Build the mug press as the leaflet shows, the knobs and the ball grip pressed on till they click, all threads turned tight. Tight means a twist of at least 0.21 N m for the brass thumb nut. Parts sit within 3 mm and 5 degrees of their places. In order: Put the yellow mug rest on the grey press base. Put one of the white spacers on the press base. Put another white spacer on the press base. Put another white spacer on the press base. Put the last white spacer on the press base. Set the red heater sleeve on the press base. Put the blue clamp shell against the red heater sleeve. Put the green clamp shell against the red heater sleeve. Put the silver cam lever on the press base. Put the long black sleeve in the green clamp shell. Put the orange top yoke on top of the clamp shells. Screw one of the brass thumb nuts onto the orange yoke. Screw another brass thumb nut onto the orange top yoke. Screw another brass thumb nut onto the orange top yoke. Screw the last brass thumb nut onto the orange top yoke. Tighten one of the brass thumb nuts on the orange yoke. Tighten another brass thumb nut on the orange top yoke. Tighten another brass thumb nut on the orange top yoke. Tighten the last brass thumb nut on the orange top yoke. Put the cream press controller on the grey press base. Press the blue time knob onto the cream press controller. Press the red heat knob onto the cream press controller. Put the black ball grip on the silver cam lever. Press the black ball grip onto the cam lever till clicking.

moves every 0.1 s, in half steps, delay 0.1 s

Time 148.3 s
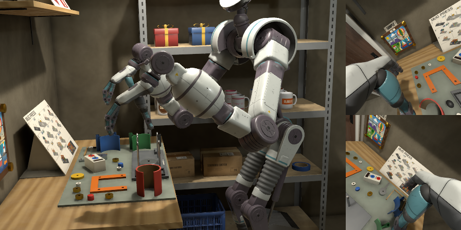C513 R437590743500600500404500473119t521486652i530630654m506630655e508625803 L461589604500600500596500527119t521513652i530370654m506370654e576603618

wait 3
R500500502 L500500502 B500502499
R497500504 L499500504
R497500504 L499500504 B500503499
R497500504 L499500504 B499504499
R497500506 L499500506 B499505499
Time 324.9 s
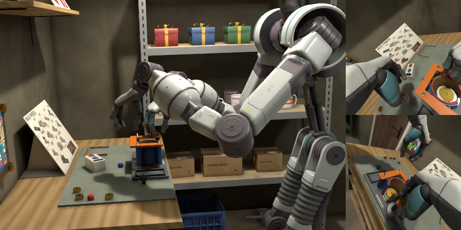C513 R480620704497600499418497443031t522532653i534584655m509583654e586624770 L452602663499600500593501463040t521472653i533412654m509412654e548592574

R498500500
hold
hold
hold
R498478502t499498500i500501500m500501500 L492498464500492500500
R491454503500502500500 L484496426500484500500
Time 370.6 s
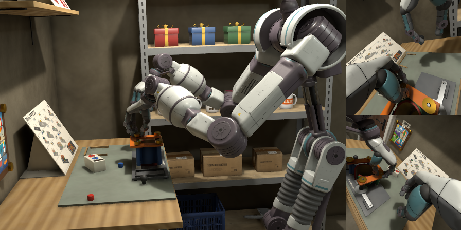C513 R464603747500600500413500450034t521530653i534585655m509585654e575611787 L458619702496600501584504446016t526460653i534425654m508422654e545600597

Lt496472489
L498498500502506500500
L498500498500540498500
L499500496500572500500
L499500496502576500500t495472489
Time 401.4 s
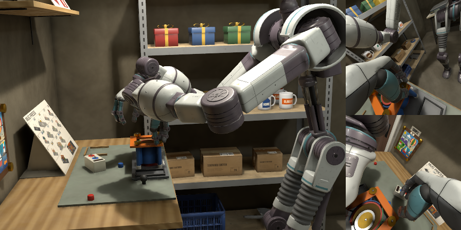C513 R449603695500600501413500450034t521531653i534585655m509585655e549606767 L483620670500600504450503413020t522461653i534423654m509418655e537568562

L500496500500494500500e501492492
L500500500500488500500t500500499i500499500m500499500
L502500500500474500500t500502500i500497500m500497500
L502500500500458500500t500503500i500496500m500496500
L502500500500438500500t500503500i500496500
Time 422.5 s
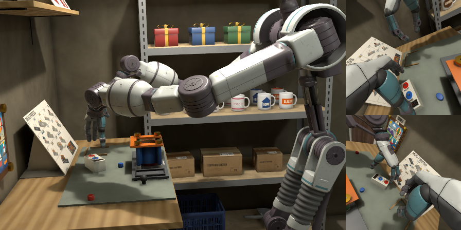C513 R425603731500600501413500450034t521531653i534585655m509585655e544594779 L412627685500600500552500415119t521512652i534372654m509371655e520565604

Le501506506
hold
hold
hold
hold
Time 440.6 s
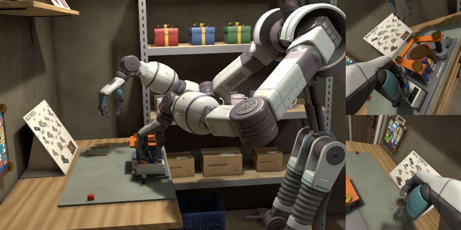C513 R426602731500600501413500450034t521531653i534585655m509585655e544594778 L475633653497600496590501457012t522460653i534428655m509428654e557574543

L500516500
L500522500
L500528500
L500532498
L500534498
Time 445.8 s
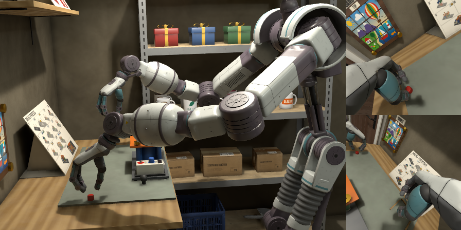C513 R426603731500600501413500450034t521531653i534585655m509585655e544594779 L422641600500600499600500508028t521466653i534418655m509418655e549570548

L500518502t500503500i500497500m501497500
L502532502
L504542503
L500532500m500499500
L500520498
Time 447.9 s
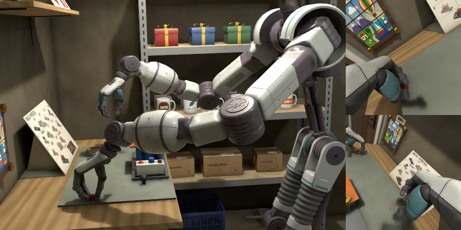C513 R426603731500600501413500450034t521531653i534585655m509585655e544594779 L422649601500600499600500508015t521462653i534428655m509426655e550574550

L507454509500504500500t500495499
L523432530500514500500e507472473
L544428554500524500500e512468465
L562436577500532500500e513474468
L571452587500538500500
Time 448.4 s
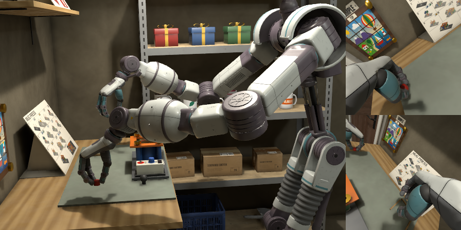C513 R426603731500600501413500450034t521531653i534585655m509585655e544594779 L430634611499600499600501493014t521462653i534429655m509426655e552568544

L576466594500540498500
L577474596500542498500
L579482598502542498500
L579488598502544498500e498492498
L579492596500544498500
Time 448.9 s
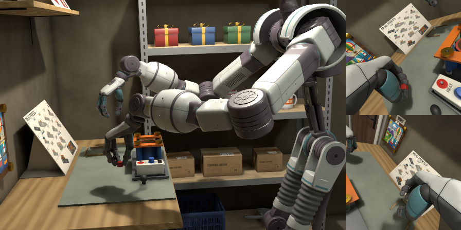C513 R425603731500600501413500450034t521531653i534585655m509585655e544594779 L448628632498600499592502462014t521462653i534429655m509426655e554567541

L574496593500540498500
L562506577500534498500
L545510558502526498500
L525504533502514498500
hold
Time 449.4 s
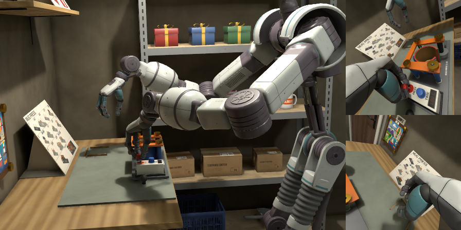C513 R426603731500600501413500450034t521531653i534585655m509585655e544594779 L464628652498600499577501436014t521462653i534429655m509426655e553567543

hold
hold
L500506502
L499510506
L499514506
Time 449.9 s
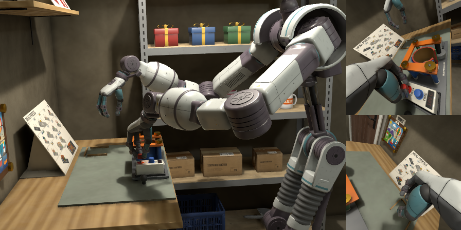C513 R426603731500600501413500450034t521531653i534585655m509585655e544594778 L464629652498600500577501436014t521462653i534429655m509426655e553568543

L500514502
L500516500
L500516500
L500510500
hold
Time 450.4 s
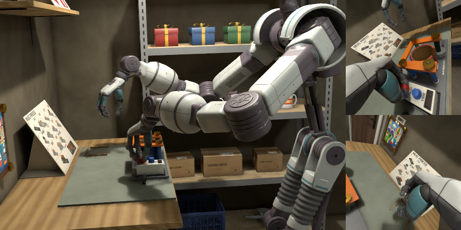C513 R426603731500600501413500450034t521531653i534585655m509585655e544594779 L464632653499600500577501436014t521462653i534429655m509426655e553569544

L500500500
hold
Lt501492498m500503499
L500502500498500500500t501487497i499506498m500506498
Lt502480494i498510496m500509496
L500504500
L500508500t502481494m500510496
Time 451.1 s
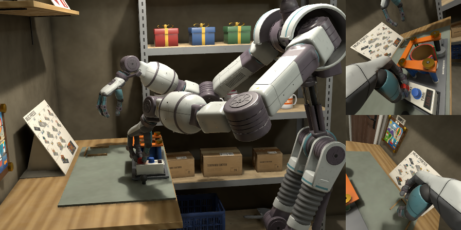C513 R426602731500600501413500450034t521531653i534585655m509585655e544594779 L464633653499600499577500436012t521460653i534430655m509427655e553570544

L500512500
L500518500i498509497
L500522500500500500500
L500528500
L500530500e502506502
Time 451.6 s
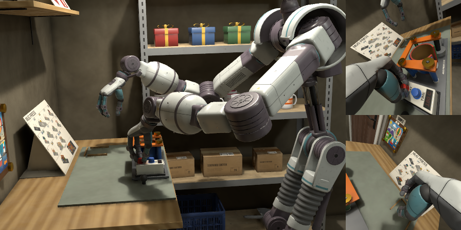C513 R426602731500600501413500450034t521531653i534585655m509585655e544594778 L464633653498600499577501436011t521461653i534431654m510428654e553570545

L500534498e502506502
L500536498
L500534498
L500526498
L500518498
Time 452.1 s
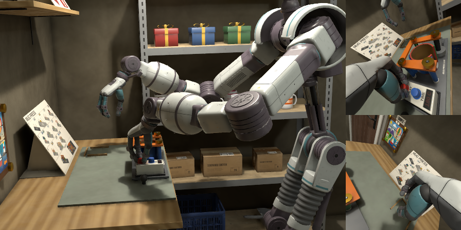C513 R426603731500600501413500450034t521531653i534585655m509585655e544594778 L464634653497600499577502436011t521462653i534431654m509428654e553570545

L500510498
L500502498
L500498498
L500496500
L500496500
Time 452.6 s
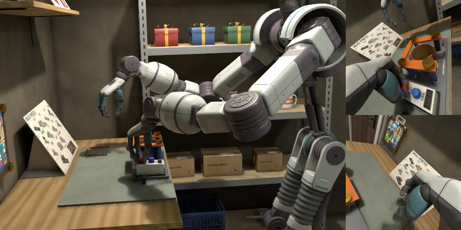C513 R426603731500600501413500450034t521531653i534585655m509585655e544594779 L464633653498600499577501436011t521461653i534431654m510427654e553569544

L500496500
hold
hold
hold
L500496500
L500494500
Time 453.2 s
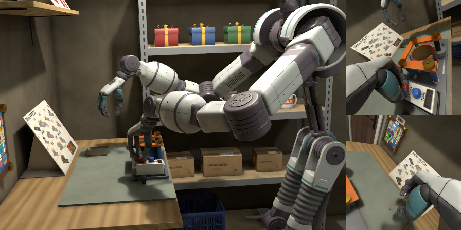C513 R425602731500600501413500450034t521531653i534585655m509585655e544594779 L464632653498600499577501436011t521461653i534431655m510428654e553569544

hold
hold
hold
Rt500498500i500501500m500501500 L502504500t501486496i498507498m499507497
Rt500496500i500503500m500503500 L502508500t500495499i499502499m500502499
Rm500503500 Lt500501500i500499500m500499500
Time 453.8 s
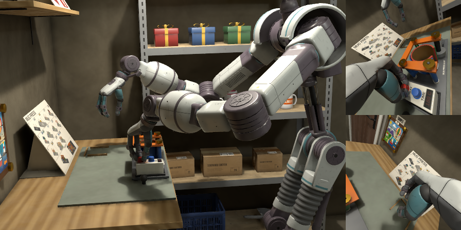C513 R425602731500600501413500450035t521530653i534586655m509586655e544594779 L464632653498600499577501436012t521461653i534430655m509427655e553569544

hold
L500498500i500499500m500499500
R503500494 Lt500501500
R516498462 L500498500t500503500i500497500m500497500
R532496426500498500500 L500494500t500507500i500492500m500493500
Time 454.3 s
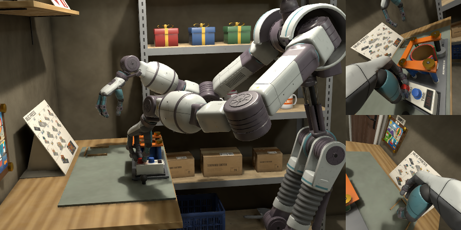C513 R427602729500600500413500450041t521527653i534588655m509588655e544595778 L464632653498600499577501436017t521464653i534428655m510425655e553569544

R546498396500496500500 L498474498i500490500m500493500
R552500381 L495450491500498500500t500502500
R555506373500496500500 L485422477500490500500t500499500e493462483
R557510376 L474408461500482500500t500497500e493454479
R555514375500496500500 L459408441500472498500
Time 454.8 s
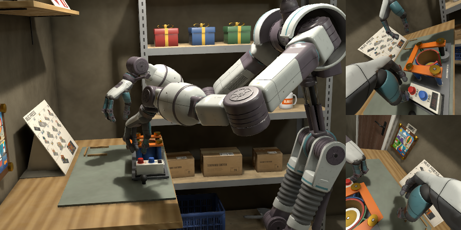C513 R438603702499600501415500448041t521527653i534588655m509588655e545600770 L462620650498600499579501439030t521468653i534418655m510418655e552565542

R555516375 L450422425500464498500
R553522375498496498500 L440440409500458500500
R553526377 L435456404500456500500
R553532377500496500500 L431468400500454500500e502480488
R552538381 L431480400500454500500e499482492
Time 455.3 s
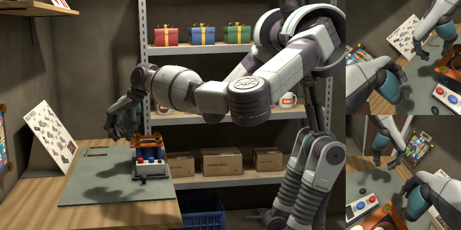C513 R452608670500600500416500446041t521527653i534588655m509588655e546608754 L448603629499600500595500469028t521466653i534418655m510418655e552557537

R552546383500496500500 L440494411500458500500e498490498
R551554387e509514459 L453506429500466502500
R546572396e509510473 L472506461498482502500
R539586413500498500500e501502494 L490504486498494502500
R528592440e510508502
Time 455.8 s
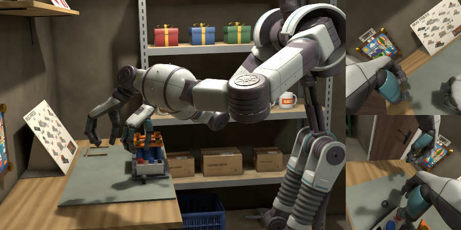C513 R465623641500600501417501444041t521527653i534588655m509588655e548612741 L436602611500600500600500497028t521466653i534418655m510418655e552554537

R515584468498498500500e518514503
R506556487
hold
hold
hold
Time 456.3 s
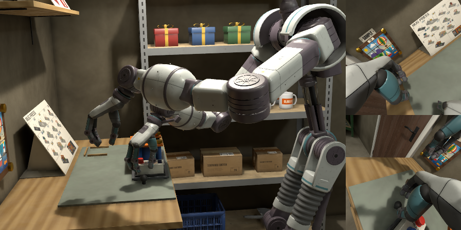C513 R468637635500600501418500443041t521527653i534588655m509588655e551615740 L436602611499600499600501497028t521466653i534418655m510418655e552554537

hold
R500500500
hold
R500498500
hold
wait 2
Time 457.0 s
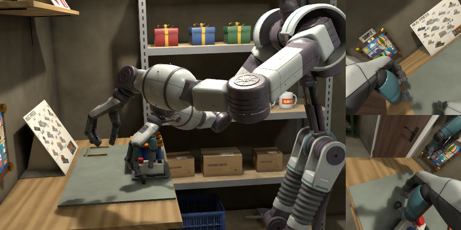C513 R468636635500600501418500443041t521527653i534588655m509588655e551615740 L436602611499600499600501497028t521466653i534418655m510418655e552554537

R500524500
R500546502500500502500
R502558502
R500548500
R500530498
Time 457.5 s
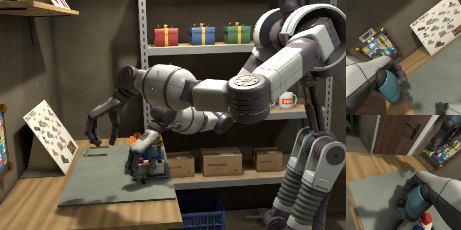C513 R468645635499600501418500443041t521527653i534588655m509588655e554616741 L436602611499600499600501497028t521466653i534418655m510418655e552555537

hold
hold
hold
Rt500503500i500497500m500498500
Rt500506500i500494500m500495500
Rm500495500
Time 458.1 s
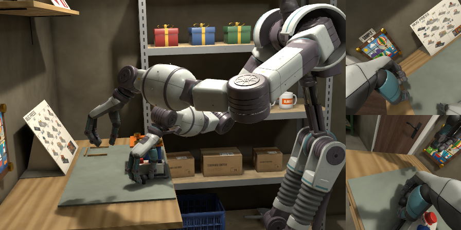C513 R468648635499600500418500443038t521529653i534586655m509587655e555617741 L436602611499600499600501497028t521466653i534418655m510418655e552554537

Rt500505500i500494500m500495500
Rt500504500i500494500m500495500
Rt500504500i500494500m500495500
Rt500504500i500494500m500495500
Rt500499500i500499500m500498500
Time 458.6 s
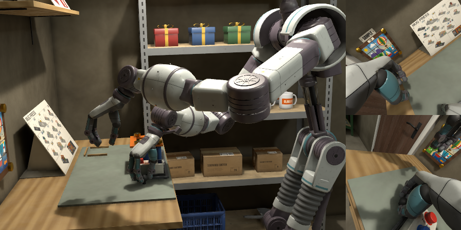C513 R468648635499600500418500443023t521535654i534578655m509579655e555617741 L436602611499600499600501497028t521466653i534418655m510418655e552554537

Rt501504499i500498499m500499499
Rt501506499m500499499
R500498500t501507499i499497499m500498499
R500476502m500497499
R501450504i499496499
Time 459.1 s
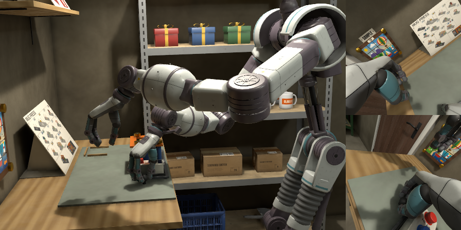C513 R468646635499600501418500443022t521536654i534577655m509579655e555617741 L436602611499600499600501497028t521466653i534418655m510418655e552555537

R502418514
R503400529
R504394551e471472538
R506402572
R509418593
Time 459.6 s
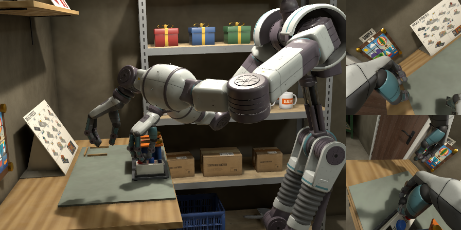C513 R468625642498600500418499443021t521536654i534577655m509578655e550613745 L436602611499600500600501497028t521466653i534418655m510418655e552554537

R511432605
R511446615
R513458620
R512474624
R512484626
